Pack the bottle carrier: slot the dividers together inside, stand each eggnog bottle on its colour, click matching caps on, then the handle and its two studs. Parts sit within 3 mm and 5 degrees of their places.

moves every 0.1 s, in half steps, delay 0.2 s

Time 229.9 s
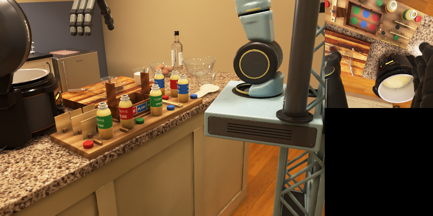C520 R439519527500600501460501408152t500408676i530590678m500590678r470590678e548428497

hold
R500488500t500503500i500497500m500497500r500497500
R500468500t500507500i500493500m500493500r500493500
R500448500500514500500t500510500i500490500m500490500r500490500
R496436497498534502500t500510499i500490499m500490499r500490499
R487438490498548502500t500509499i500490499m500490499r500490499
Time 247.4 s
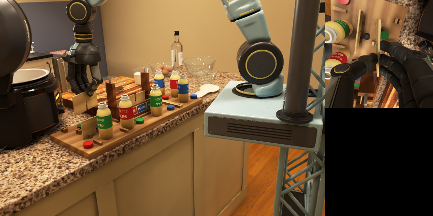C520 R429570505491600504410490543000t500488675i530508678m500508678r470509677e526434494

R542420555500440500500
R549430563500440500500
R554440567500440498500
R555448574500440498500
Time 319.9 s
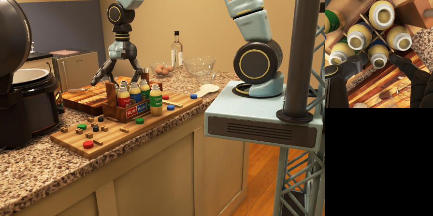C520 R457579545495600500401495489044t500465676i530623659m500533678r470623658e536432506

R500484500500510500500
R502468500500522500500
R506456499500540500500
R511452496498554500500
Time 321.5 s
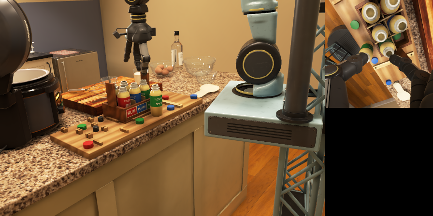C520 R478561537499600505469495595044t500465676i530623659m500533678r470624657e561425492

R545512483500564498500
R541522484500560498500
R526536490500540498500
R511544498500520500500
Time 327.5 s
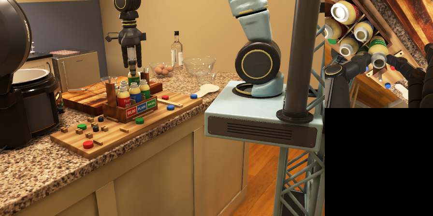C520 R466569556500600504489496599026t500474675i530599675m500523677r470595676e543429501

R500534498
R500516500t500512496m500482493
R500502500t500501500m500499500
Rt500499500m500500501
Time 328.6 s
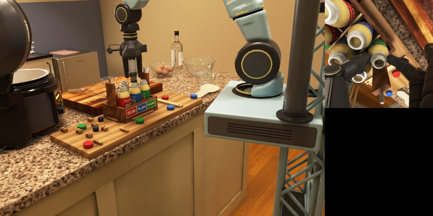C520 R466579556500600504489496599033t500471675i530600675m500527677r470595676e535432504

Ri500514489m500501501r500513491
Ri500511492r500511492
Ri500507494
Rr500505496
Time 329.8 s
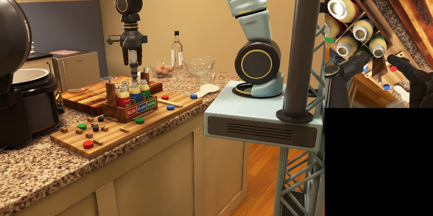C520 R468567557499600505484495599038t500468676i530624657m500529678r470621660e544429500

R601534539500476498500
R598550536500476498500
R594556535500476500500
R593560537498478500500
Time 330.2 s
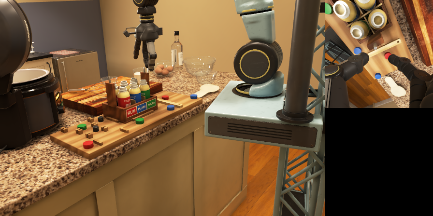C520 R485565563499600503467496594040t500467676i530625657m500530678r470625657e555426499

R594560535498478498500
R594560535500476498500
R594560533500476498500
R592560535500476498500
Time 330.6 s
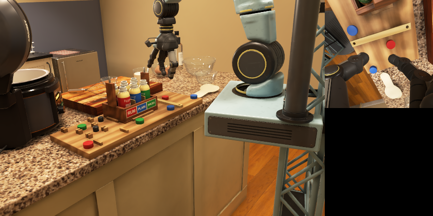C520 R505577571498600502452497588040t500467676i530624657m500530678r470625657e555427504

R592558535500478498500
R584554530500480498500
R567542525502484498500
R542528517502488498500
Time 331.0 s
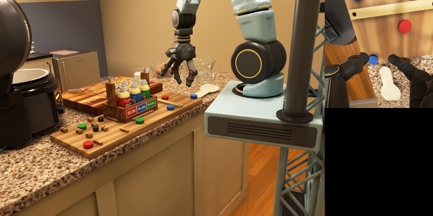C520 R523589578498600501438498578040t500467676i530624657m500530678r470625657e554429513

R519512507
hold
R500498500500500500500
hold
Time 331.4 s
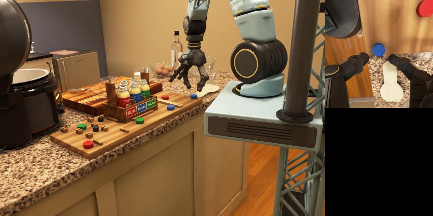C520 R533596582499600501431498572040t500467676i530624657m500530678r470625657e553431519

R500500500
hold
R498510500
R496526501
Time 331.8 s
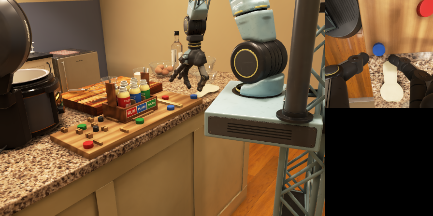C520 R533595582499600501431498572040t500467676i530624657m500530678r470625657e553431519

R496542501
R498548500
R500538498
R500520498
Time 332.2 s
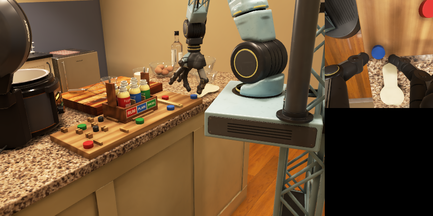C520 R533600582499600501431498572040t500467676i530624657m500530678r470625657e551432523

hold
hold
hold
Rt500502501m500496500
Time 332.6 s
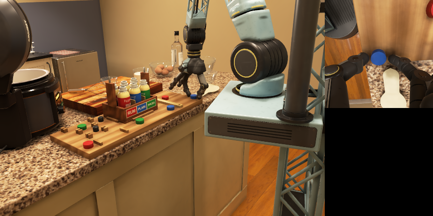C520 R533605581499600501431498572040t500467675i530624657m500530678r470625657e548435528

R500502500t500504501m500494500
hold
Rt500505500m500496500
Rt500502499m500497499
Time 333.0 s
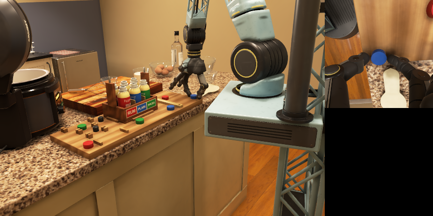C520 R533605581499600501431499572035t500468676i530624657m500527678r470625657e548435528

Rt500508498i500497503m500489497r500496503
Rt500514496i500493506m500482493r500493506
Rt500517495i500493506m500479492r500493506
Ri500492506m500482493r500492506
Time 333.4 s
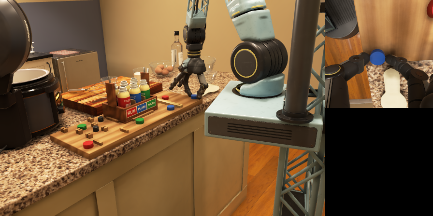C520 R533605581499600501431499572030t500469676i530624658m500522678r470623658e548435528

Ri500492506r500492506
R498490502i500492506m500482493r500492506
R496466501502502500500i500492505r500492505
R490436496502506500500i500492505m500481493r500492505
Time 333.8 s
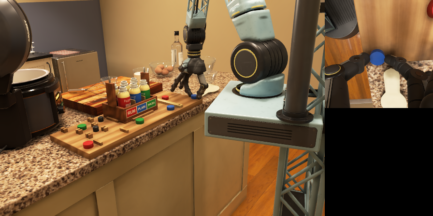C520 R533605581499600501431499572028t500470676i530614666m500521677r470613666e548435528

R480412489500508500500i500492505r500492505
R464404482500510500500i500492505r500492505
R447406477500512500500r500491504
R432416469498512500500
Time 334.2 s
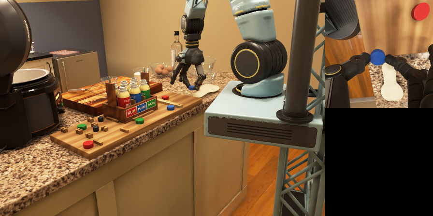C520 R530591580499600502434498575028t500471676i530604672m500522677r470604672e553430517

R421426463498510500500i500499500r500495502
R414438458498510500500
R410444457500512500500
R408450457500512502500i500497501
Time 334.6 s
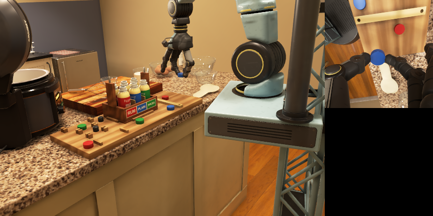C520 R516575574499600502440498580028t500471676i530599675m500522677r470596675e560426503

R408452457498510502500
R408452457498510502500
R408452457498512500500i500497501
R408452455500512500500
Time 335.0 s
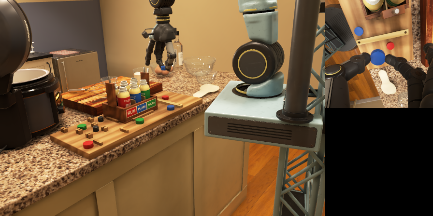C520 R497564565499600502447498585028t500471676i530597675m500522677r470595676e562425497

R408454455500510502500
R406456454498510502500
R404462456498510502500
R404484456498512502500
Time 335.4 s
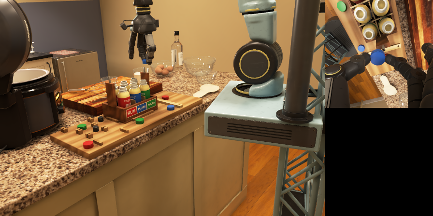C520 R478554555499600503454498589028t500471676i530594676m500522677r470595676e559425496

R410512457500512502500
R432538467500510500500
R464554484500506500500
R489546494
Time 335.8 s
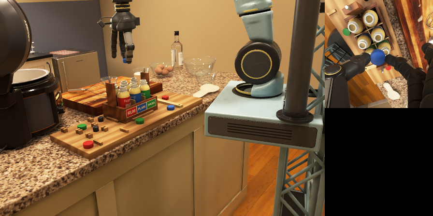C520 R459552546500600502462498592028t500471676i530594676m500522677r470595676e550427497

R502524500
R502506500500500502500
hold
hold
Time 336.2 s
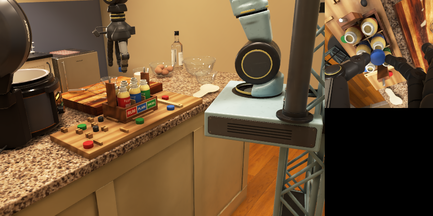C520 R457560545500600502464498593028t500471676i530594676m500522677r470595676e543429499

R500516502
R500534502
R500550502
R502550502
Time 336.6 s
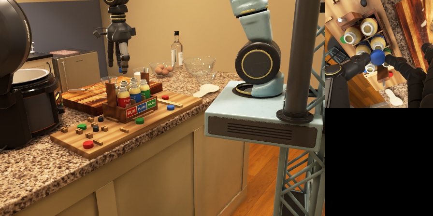C520 R457562545500600502464498593028t500471676i530594676m500522677r470595676e543429499

R502542500
R500528500
R500514500
hold
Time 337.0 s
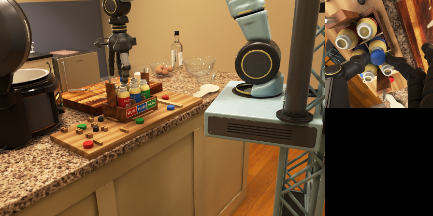C520 R457571546500600502464498593028t500471676i530594676m500522677r470595676e538431502

hold
hold
R500506500
R500512500t500511496m500486495
R500512500t500504499m500495499
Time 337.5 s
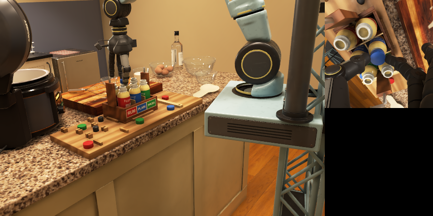C520 R457572546499600502464498593028t500471676i530594676m500522677r470595676e537431502

Rt500499500m500500501
Rm500501500
R500504500t500499500
Rt500499500m500501499
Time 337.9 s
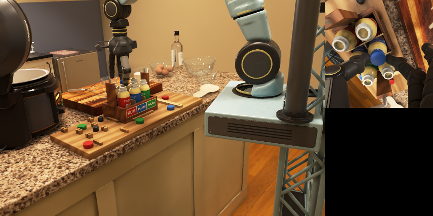C520 R457574546499600502464498593030t500470676i530594676m500524678r470595676e536432502

Rt500497500m500503500
Rt500495500m500504500
Rt500496500
Rt500499500i500514493m500504500r500514493
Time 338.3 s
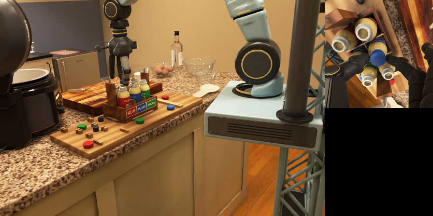C520 R457574546500600502464498593034t500468676i530594676m500526678r470595676e536432503

Rt500501500i500517491r500520489
Ri500517490r500520488
Ri500516489r500515489
Ri500514490m500501500r500511491
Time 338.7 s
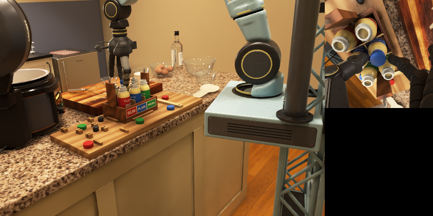C520 R457574546500600502464498593041t500466676i530607670m500530678r470610668e536432503

Ri500510492
R500496500i500505495r500505496
R500476498500498500500
R499452494500494500500i500502498
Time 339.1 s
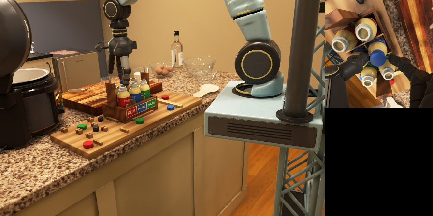C520 R457574546500600502464498593041t500466676i530622659m500531678r470623658e536432503

R494428477500488500500
R487420455500484500500
R477436427500482500500
R474462407500480500500
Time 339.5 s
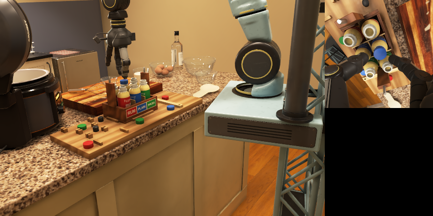C520 R456563542499600502458498591041t500466676i530625656m500531678r470625657e541430500

R468488396500480500500
R468504394498480498500
R468516394498480498500
R468520396498480500500
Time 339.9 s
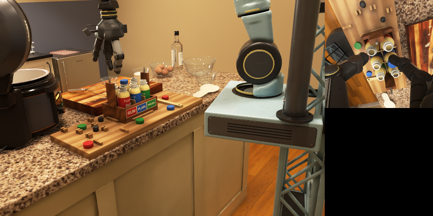C520 R450556523499600502446497584041t500466676i530625656m500531678r470625657e546428494

R468522394500482502500
R470522394500482502500
R470524396498482500500
R470528398498480500500
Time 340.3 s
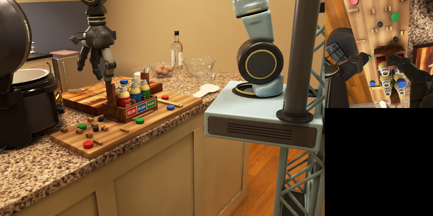C520 R444561502499600502435497576041t500466676i530625656m500531678r470625657e542429491

R469536402498480500500
R473548404498480500500
R475564415498482502500
R479578428500482502500
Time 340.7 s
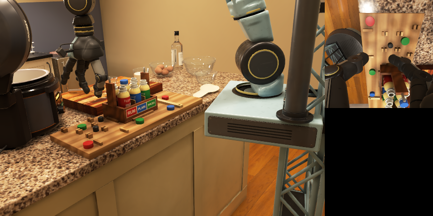C520 R438567481499600502425498566041t500466676i530625656m500531678r470625657e534431487

R488590451500480502500
R491596468500482502500
R496586487498488502500
R501566496
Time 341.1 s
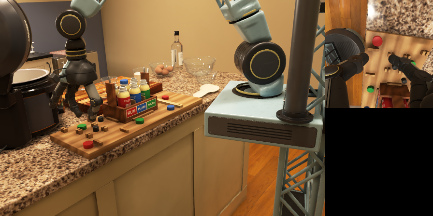C520 R434584468499600502417498555041t500466676i530625656m500531678r470625657e521437484

R502536502
hold
hold
hold
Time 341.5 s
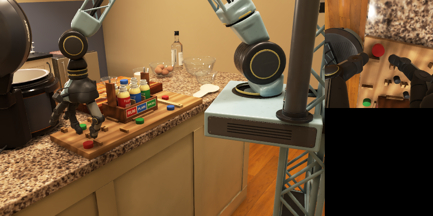C520 R434595466499600501415498552041t500466676i530625657m500531678r470625657e511442483

hold
R502518500
R502536500
R500548500
R500546502
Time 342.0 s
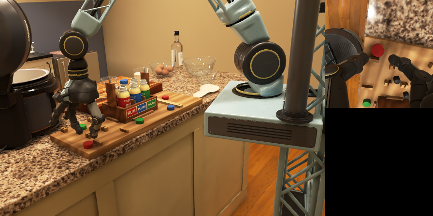C520 R434596466498600501415498552041t500466676i530625656m500531678r470625657e511442483

R502530502
hold
R500502500
hold
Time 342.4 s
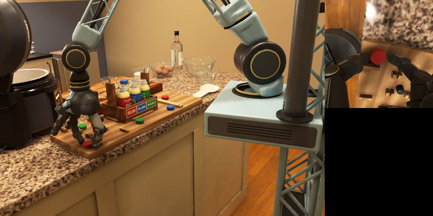C520 R434605467499600501415499552041t500466676i530625657m500531678r470625657e505446483

Rt500501500m500499500
Rt500504500m500496500
hold
Rt500504500m500496500
Rt500505500m500496500
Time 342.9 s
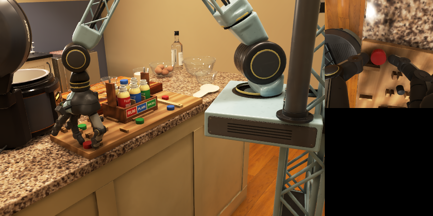C520 R434605466499600501415499552038t500467676i530625657m500529678r470625657e505446483

hold
Rt500505500
Rt500506500
Rt500506498i500498502m500493498r500499501
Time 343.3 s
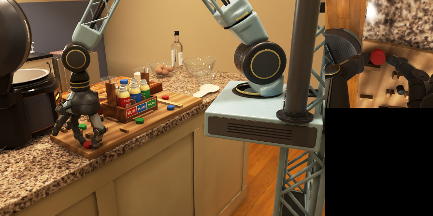C520 R434605466499600500415499552033t500469676i530625657m500525678r470625657e505446483

R498504502t500512496i500495504m500484495r500495504
Rt500516495i500493506m500478492r500491507
Rt500515495i500492506m500480493r500492506
R498498502t500515495i500492506r500492506
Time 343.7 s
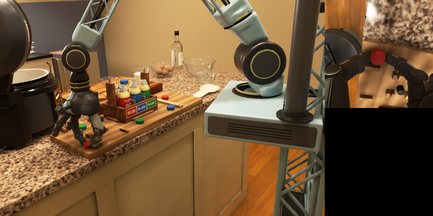C520 R434605466499600500415499552029t500470676i530622659m500522677r470622660e505446483

R500480502i500492506r500492506
R500454502502498500500i500492505r500492505
R503424509502494500500i500492505r500492505
R503406517500490500500i500492505r500492505
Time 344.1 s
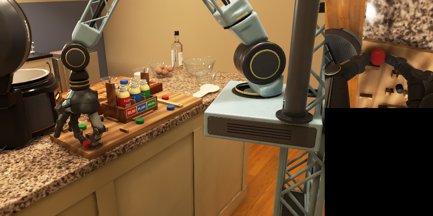C520 R434603467499600501415499552028t500471675i530612666m500522677r470612667e506445483

R507400534500486500500i500492504r500492505
R510404548500486500500i500492504m500480492r500492505
R512414565500486500500i500493504r500494503
R514426575500488500500
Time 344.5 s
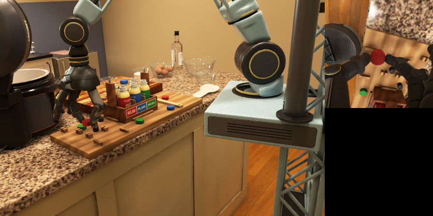C520 R435584471498600501411498545028t500471675i530602672m500522677r470602673e518438485

R517436586500488498500i500495503
R518444590500488498500r500498501
R517450596500486498500
R519454598500486500500
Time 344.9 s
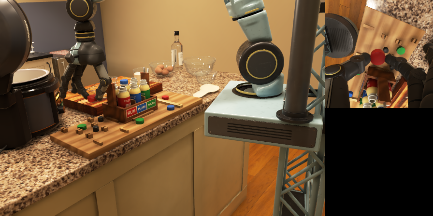C520 R438569487498600501407498537028t500471675i530596676m500522677r470597676e531432490

R521456599500488500500
R521458599500488498500
R521460599502488498500
R518466600502486500500
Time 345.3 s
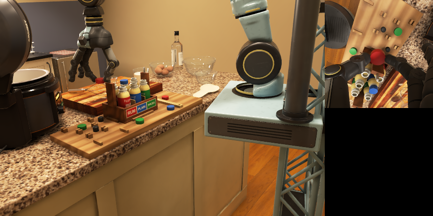C520 R442559507498600500404498528028t500471675i530595676m500522677r470596676e540429494

R520480601500486500500
R519500594500488498500
R514526567502492498500
R505540531502494500500
